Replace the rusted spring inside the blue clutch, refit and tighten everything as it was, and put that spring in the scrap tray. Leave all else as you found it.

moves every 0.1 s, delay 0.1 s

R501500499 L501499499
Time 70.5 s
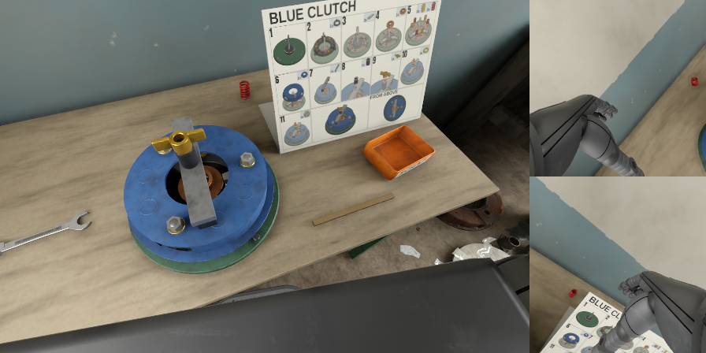C558 R509520358500600500484500599080t513490603i518589604m503590605r489590602l476588586e572487287 L412513330500600500516500401081t513510603i518411604m503410605r489410602l476412586e395492238

R501498499 L501497499
R501493499e499494501 L501493499e500494501
R501486499e499487501 L501486499e500487501
R501479499e499479501 L501479499e500479501
R501472498e499475501 L501472498e501474501
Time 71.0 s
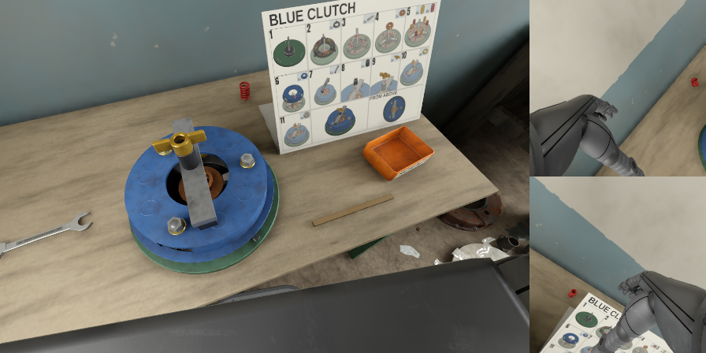C558 R509520358500600500484500599080t513490603i518589604m503590605r489590602l476588586e572486287 L412513330500600500516500401081t513510603i518411604m503410605r489410602l476412586e395491238

R501468498e498473501 L501468498e502472502
R501467499e498473501 L501467499e502472502
R501470499e498474501 L501470499e501473502
R500472499e499474501 L501472499e501473502
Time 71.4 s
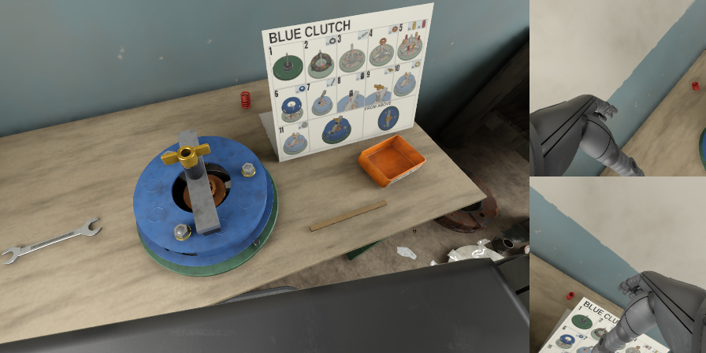C558 R509518358500600500484500599080t513490603i518589604m503590605r489590602l476588586e572486287 L412511330500600500516500401081t513510603i518411604m503410605r489410602l476412586e395491238

R500473499e499474501 L501473499e500473501
R501473499e500474501 L501473499e500473501
R501473499e500474501 L501473499e500473501
R501474498e500474501 L501473498e500473501
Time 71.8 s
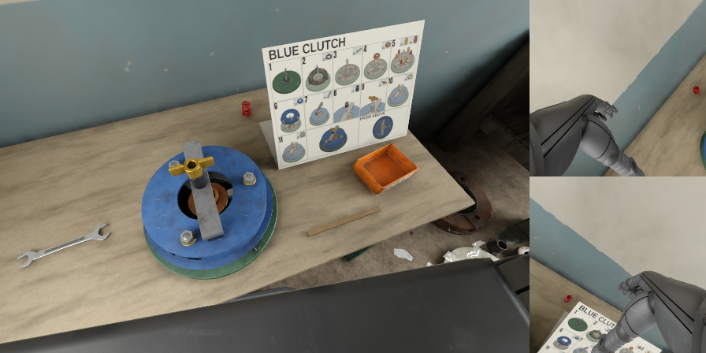C558 R509518358500600500484500599080t513490603i518589604m503590605r489590602l476588586e572486287 L412511330500600500516500401081t513510603i518411604m503410605r489410602l476412586e395491238

R501474498e500474501 L501474498e500474501
R501474499e500474501 L501474499e500474501
R501474499e500474501 L500474499e500474501
R501473499e499474501 L501473499e500473501
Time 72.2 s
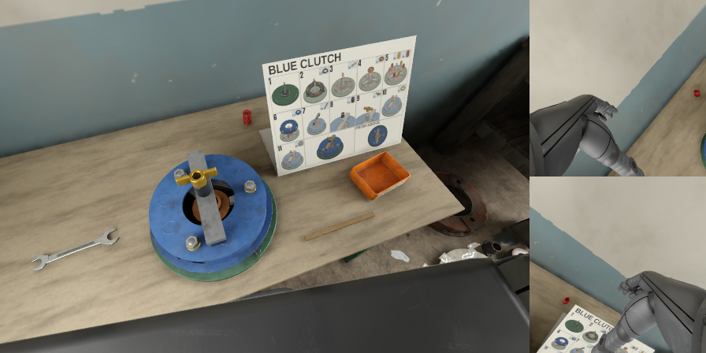C558 R509518358500600500484500599080t513490603i518589604m503590605r489590602l476588586e572486287 L412511330500600500516500401081t513510603i518411604m503410605r489410602l476412586e395491238

R501474499e499474501 L501473499e500473501
R501476499e500474501 L501476499e499474501
R501482498e501478501 L501482499e498478500
L501490498
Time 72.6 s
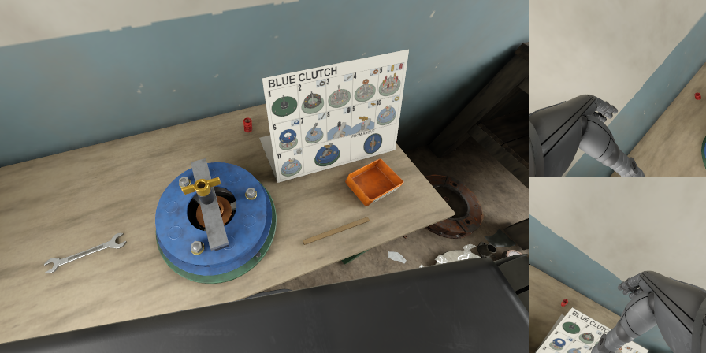C558 R509519358500600500484500599080t513490603i518589604m503590605r489590602l476588586e572486287 L412512330500600500516500401081t513510603i518411604m503410605r489410602l476412586e395491238

hold
hold
hold
B497500503
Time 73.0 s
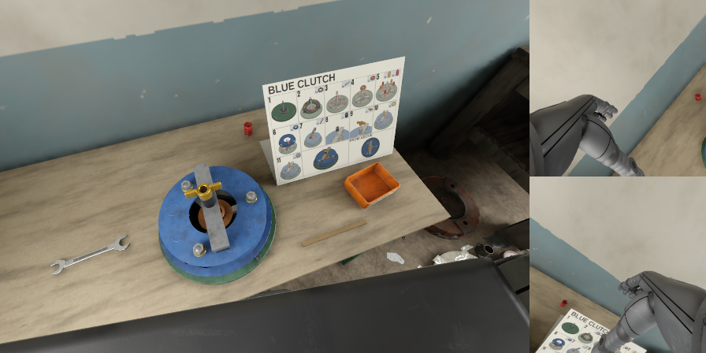C558 R509520358500600500484500599080t513490603i518589604m503590605r489590602l476588586e572487287 L412513330500600500516500401081t513510603i518411604m503410605r489410602l476412586e395492238

B489499515
B476497533
B463495550
B454494561
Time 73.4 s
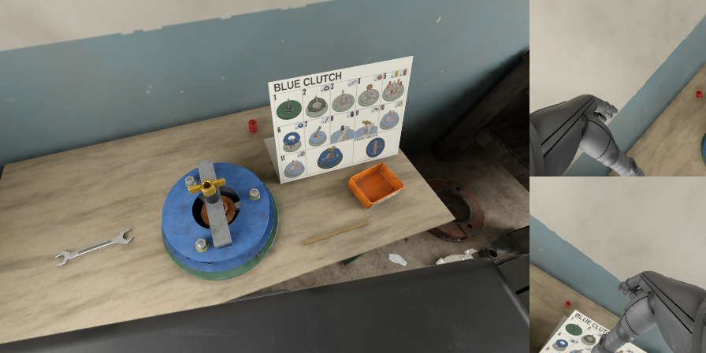C559 R509521357500600499484501599080t513490603i518589604m503590605r489590602l476588586e572487283 L412513329500600499516499401081t513510603i518411604m503410605r489410602l476412586e395492229

B449493567
B449493567
B454494561
B464495549
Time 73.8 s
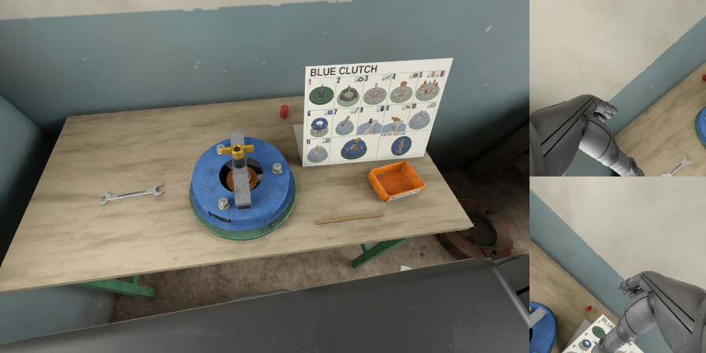C558 R509519357500600500484500599080t513490603i518589604m503590605r489590602l476588586e572488288 L412513330500600500516500401081t513510603i518411604m503410605r489410602l476412586e396492235

B475496534
B488498516
R501501504
hold
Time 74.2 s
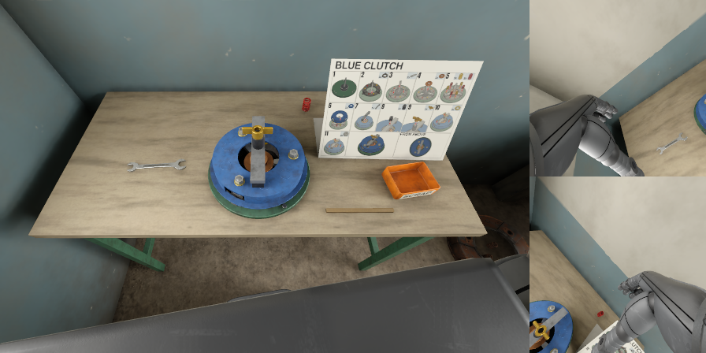C558 R509520358500600500484500599080t513490603i518589604m503590605r489590602l476588586e572488289 L412513330500600500516500401081t513510603i518411604m503410605r489410602l476412586e394492240

hold
hold
hold
hold
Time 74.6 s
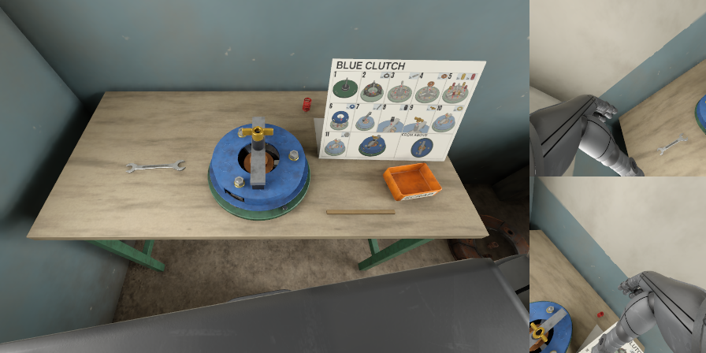C559 R509520358500600500484500599080t513490603i518589604m503590605r489590602l476588586e573487287 L412513330500600499516499401081t513510603i518411604m503410605r489410602l476412586e395492237

hold
hold
hold
hold
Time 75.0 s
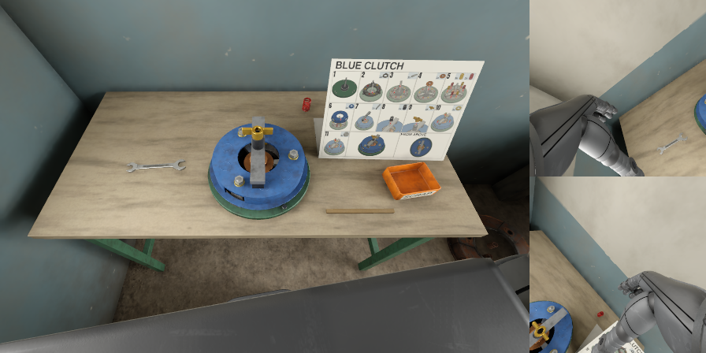C558 R509520358500600500484500599080t513490603i518589604m503590605r489590602l476588586e572487288 L412513330500600500516500401081t513510603i518411604m503410605r489410602l476412586e395492238

L501499498
hold
hold
Lr500506501l500501500
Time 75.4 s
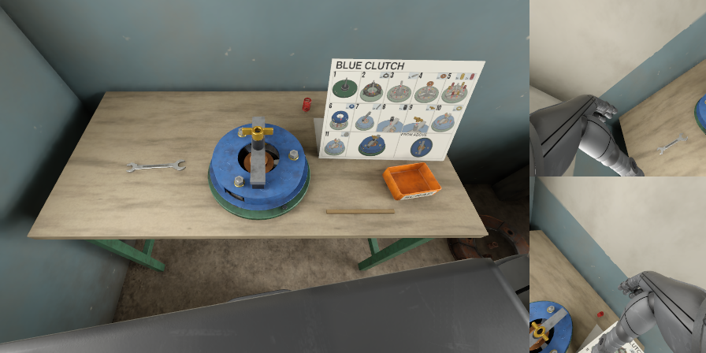C558 R509520358500600500484500599080t513490603i518589604m503590605r489590602l476588586e572487287 L412513330500600500516500401081t513510603i518411604m503410605r489410602l476412586e395492238

Li501500500m501500500r500528499l501515506
Li502500500r501552479l504541500
Lm502500500r502547457l506552478
Lr500525460l504536462
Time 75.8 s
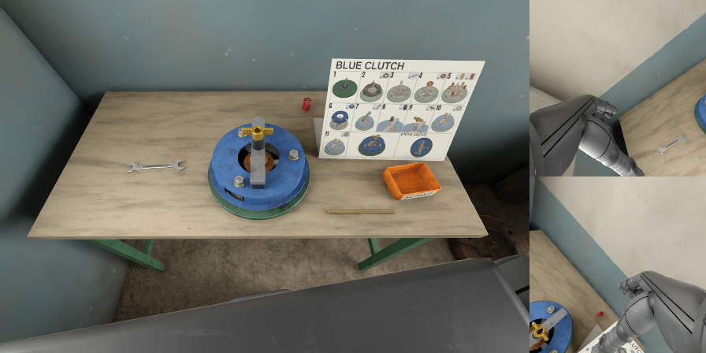C558 R509520358500600500484500599080t513490603i518589604m503590605r489590602l476588586e572487287 L412513330500600499516500401081t513510603i519411604m504410605r491454591l479443590e395492238

Lr500504476
Lr501500494l500500485
Lr501500498l501500496
Lr501500498
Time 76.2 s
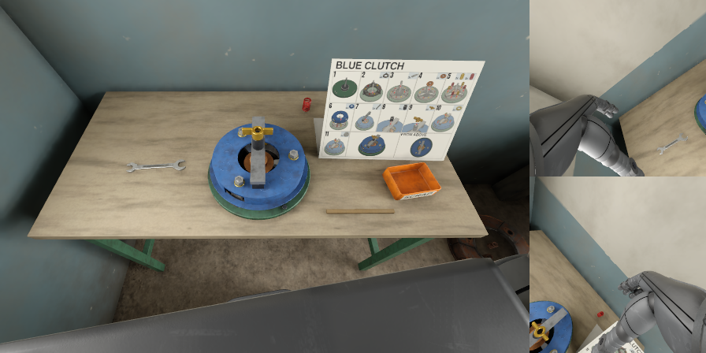C558 R509520358500600500484500599080t513490603i518589604m503590605r489590602l476588586e572487287 L412513330500600500516500401081t513511603i520411604m506410605r492467558l482467553e395492238

Rr500495501l500499500 Lr500500497l500500497
Ri501500500m501500500r500472498l501485506 Lr500500498l500500498
Ri502500500m502500500r501448478l504459500
Rr502454460l506448478 Ll500500499
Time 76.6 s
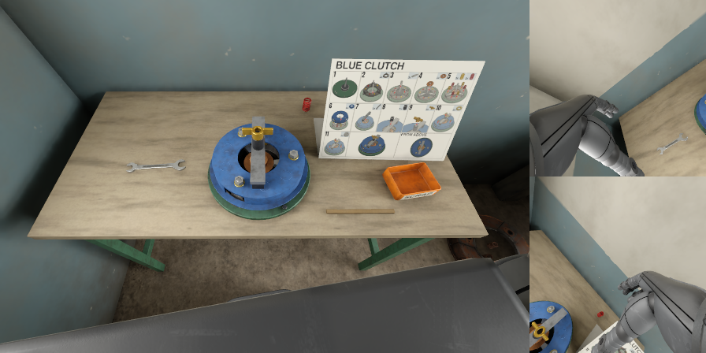C558 R509520358500600500484500599080t513490603i519589604m504590605r491558598l478569592e572487287 L412513330500600500516500401081t513511603i520411604m506410605r492467556l482468551e395492238

Rr501476459l504464462
Rr501494478
Rl500500485
Rr500500498l501500496
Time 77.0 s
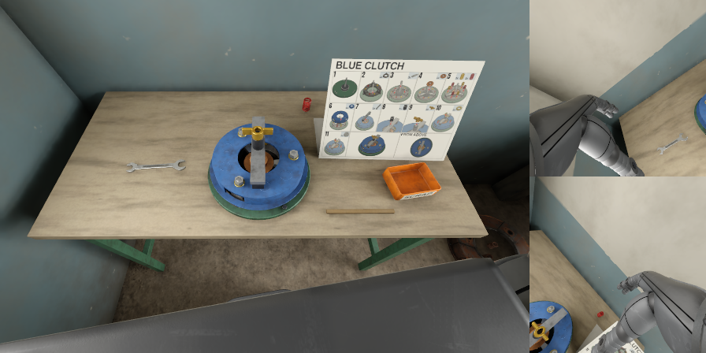C558 R509520358500600500484500599080t513489603i520589604m505590605r492533559l482533554e572487287 L412513330500600500516500401081t513511603i520411604m506410605r492467556l482467550e395492238

Rr500501496l501500496 L500500498
L495502497500498499500
Rr500500498 L486508494501495496500
L474516491502491493500e485513486
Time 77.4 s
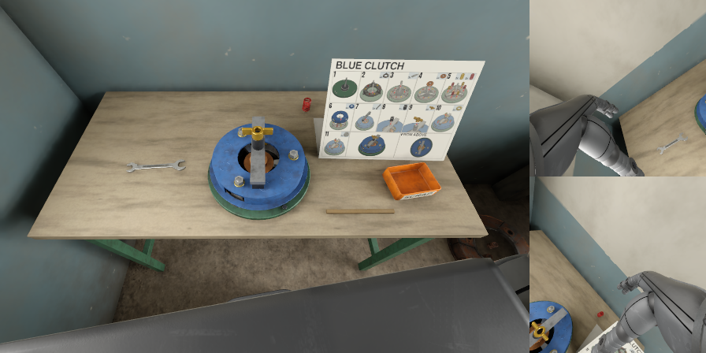C558 R509520358500600500484500599080t513489603i520589604m505590605r492534556l482533550e572487287 L410514329501600500518500402081t513511603i520411604m506410605r492467556l482467550e394493237

L463527487503487489500e479520479
L455538483503484486500e474528473
L452550479503481482500e469539469
L455561477503480479500e467549468
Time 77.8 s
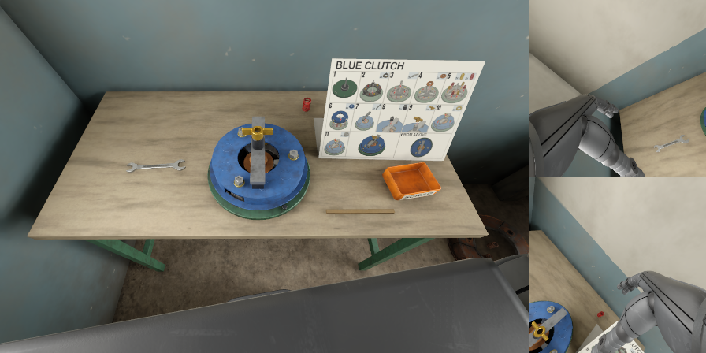C558 R509520358500600500484500599080t513489603i520589604m505590605r492534555l482533550e572487287 L396525325516599505535499406081t513511603i520411604m506410605r492467556l482467550e385502228

L464570477502481477500e467559469
L476576479500483476500e470567474
L490577484499486477500e474572483
L507574493497490479500e479574495
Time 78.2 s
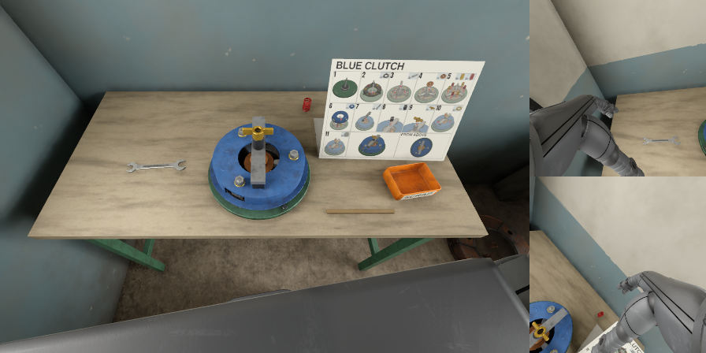C558 R509520358500600500484500599080t513489603i520589604m505590605r492534555l482533550e573487288 L387550318541590513552488415081t513511603i520411604m506410605r492467556l482467550e375524219

L526568503496495482500e483573510
L545562513496500485500e489568526
L564552521496506489500e494565542
L580541526497510493500e500554555
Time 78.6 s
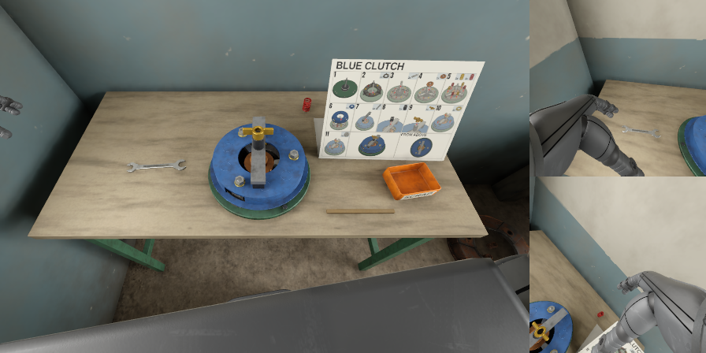C558 R509520358500600500484500599080t513489603i520589604m505590605r492534555l482533550e573488288 L399572321558581511551475418081t513511603i520411604m506410605r492467556l482467550e370548224

L593527528499514498500e505539564
L599516525501516503500e511523571
L599507519502517507500e515508572
L593501511504517510500e520495570
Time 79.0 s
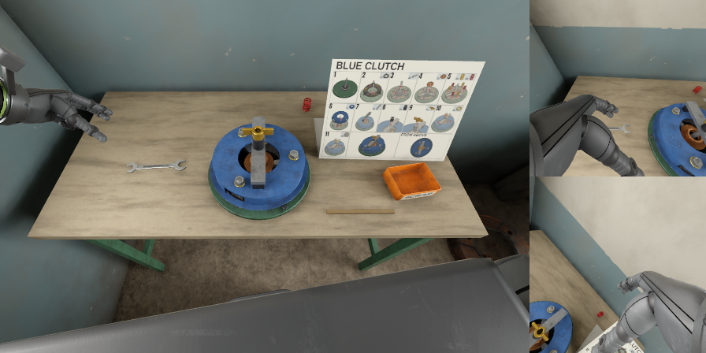C558 R509520358500600500484500599080t513489603i520589604m505590605r492534555l482533550e573487287 L430580330558581500536474410081t513511603i520411604m506410605r492467556l482467550e373559247

L584498505505516513500e522485564
L572497499507515515500e522478555
L559497496507513515500e522473547
L546498495507511514500e522474538
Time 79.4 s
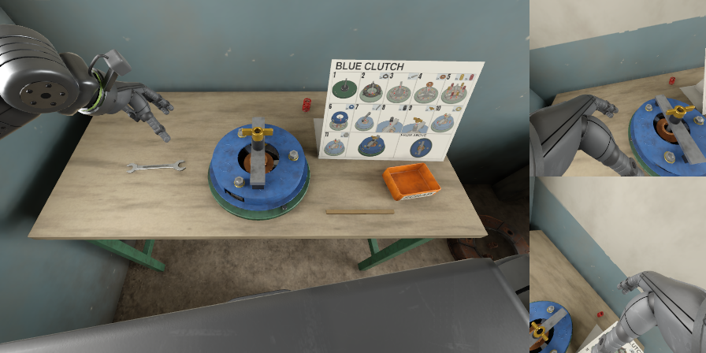C558 R509520358500600500484500599080t513489603i520589604m505590605r492534555l482533550e572487287 L456580331544590497522485404081t513511603i520411604m506410605r492467556l482467550e380552267

L535499495506508512500e520476530
L524499495505506509500e516482521
L515500496504504506500e511487513
L508499497
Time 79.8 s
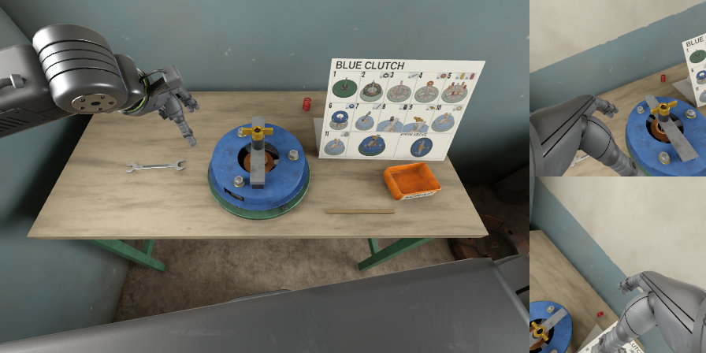C558 R509520358500600500484500599080t513489603i520589604m505590605r492534555l482533550e572487287 L465579330532595499516494401081t513511603i520411604m506410605r492467556l482467550e385545275

hold
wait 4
L500499498
hold
hold
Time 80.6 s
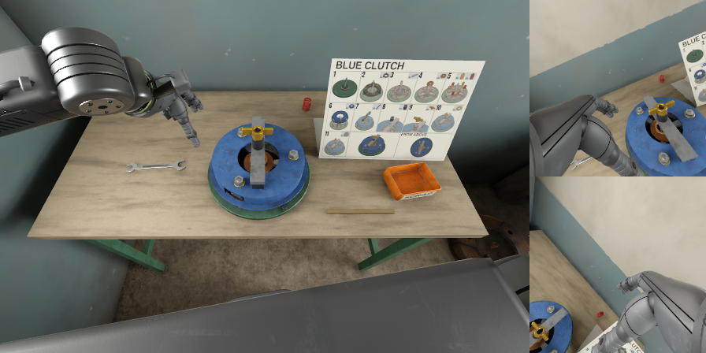C558 R509520358500600500484500599080t513489603i520589604m505590605r492534555l482533550e572487287 L466579329532595500515495401081t513511603i520411604m506410605r492467556l482467550e386544276

hold
R502513498500498500500t500504501i500493501m500496500 L504510499t500496501i500507501m500504500e501499502
R503528497500496500500t500509501i500488501m500491500e513511508 L507521499t500491501i500512501m500509500e504499505
R505546496500494500500t500511501i500486501m500488500e522520514 L511535499t500489501i500514501m500512500e507507509
R507557496500493500500t500513500i500489500m500488500e527529520 L514544499t500487500i500512500m500512500e509516511
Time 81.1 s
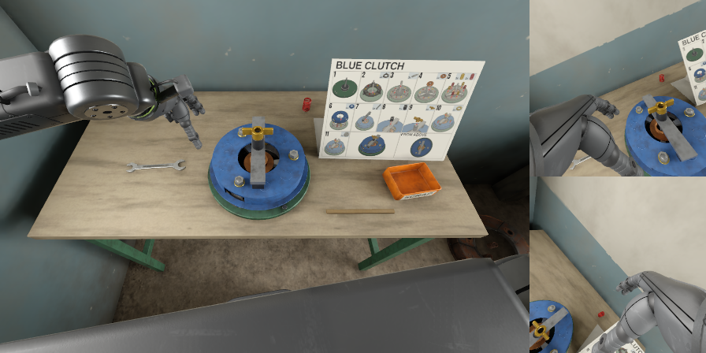C558 R510526357500600500481500598072t513496604i520579605m505583605r492534555l482533550e576490289 L467584330532595500515495401073t513504604i520421605m505417605r492467556l482467550e387544277

R508564496500492500500t500512500i500489500m500488500e527531520 L516551499t500488500i500511500m500512500
R508568495500492500500t500512500i500489500m500488500e523529517 L516555498t500488500i500511500m500512500
R507569494500492500500t500511500i500496500m500488500e521531517 L516556498t500489500i500504500m500512500
R506569493500491500500t500504500i500495500m500495500e520535518 L515555497t500496500i500505500m500505500
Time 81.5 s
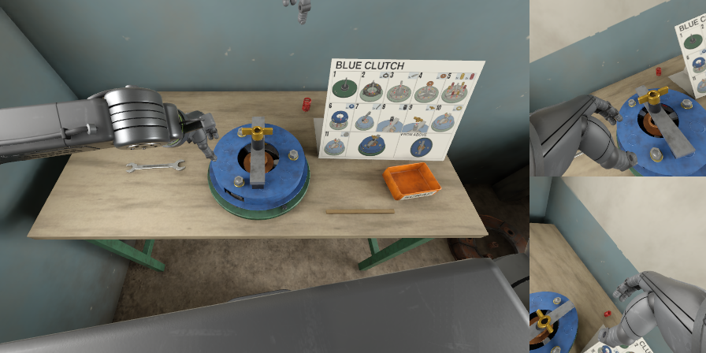C558 R512547356501600500473500596043t513511605i520565606m505568605r492534555l482533550e584500295 L472601329532595500515495401043t513489605i520435606m505432605r492467556l482467550e391553281

R506569494500491501500t500503500m500496500 L515550498t500497500m500504500
R507569495500491501500i500498500e517541519 L513544498i500502500
R508570495500492500500t501513498i500494499m500493498r500500499l500500499e513541518 L511535499t501487497i500506498m500507498r500499498l501500499
R507570494499491500500t500501500i500499500m500499500r500501500l500501500e513545517 L508527498t500499500i500501500m500501500r500499500l501500500
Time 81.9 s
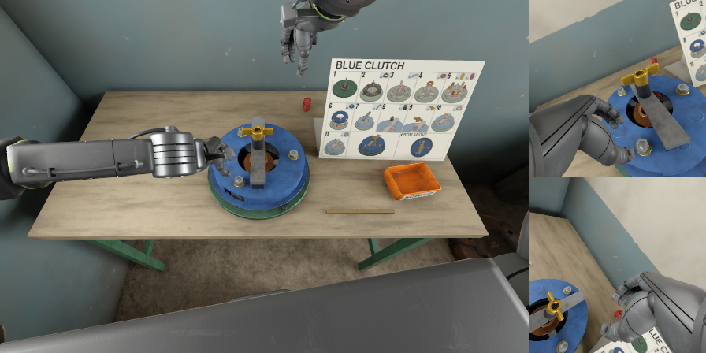C558 R514571355500600500463500593034t513515605i520562606m505562605r492534555l482533550e591513301 L477618329532595500515495401034t513485605i520438606m505438605r492467555l482467550e395563284

R507569494500491500500t500499500r500500501l500500501e511546515 L505516498t500501500i500499500
R507569494500491500500r500500501l500500501e509544513 Lt499504501r500500501
R507569494500492500500e508546511
R506568494500492500500e507546509
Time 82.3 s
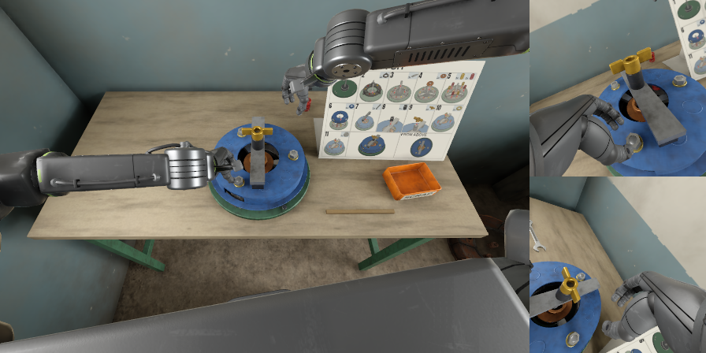C558 R517595353501600500453500588031t513517604i520561606m505561605r492534556l482533551e594528305 L478624329532595500515495401031t513483604i520439605m505439605r492466555l483467550e397566284

R506563495500492501500
R506556496500493500500
R505546496500494500500
R503535496500496500500
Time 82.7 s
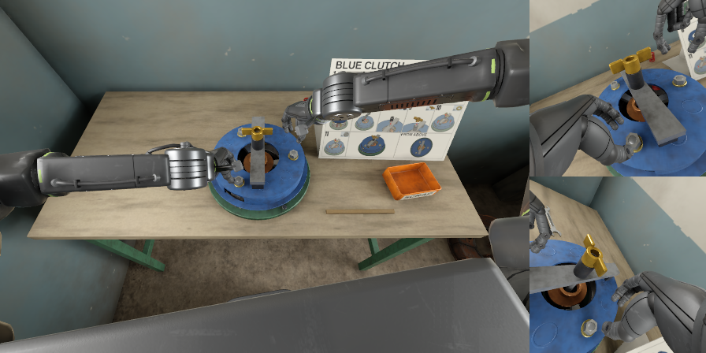C558 R519616352500600499446501584032t513517604i520561606m505561605r492534556l482533551e595541307 L478624329532595500515495401032t512483604i520438605m505439605r492466556l483467550e397566284

R501521497
R501509498501499500500
hold
R500499499
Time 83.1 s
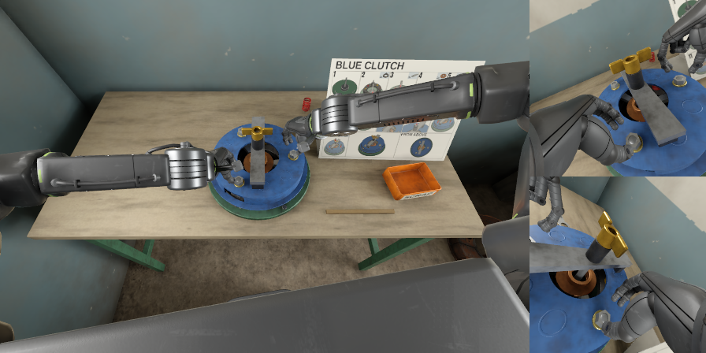C558 R519624352500600500443500582032t513517604i520561606m505561605r492534556l482533551e595545308 L478624329532595500515495401032t512483604i520438605m505439605r492466556l483467550e397566284

hold
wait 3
R499498498
hold
hold
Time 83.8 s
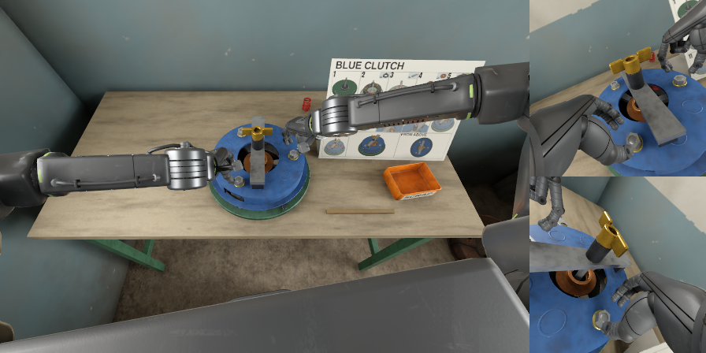C558 R519624352500600500443500582032t513517604i520561606m505561605r492534556l482533551e595545308 L478624329532595500515495401032t512483604i520438605m505439605r492466556l483467550e397566284

hold
R509510506 L513510501500499500500
R517519510500499500500 L524519501
R522522502e512516492 L526522492
R520518489 L516518482e512516503
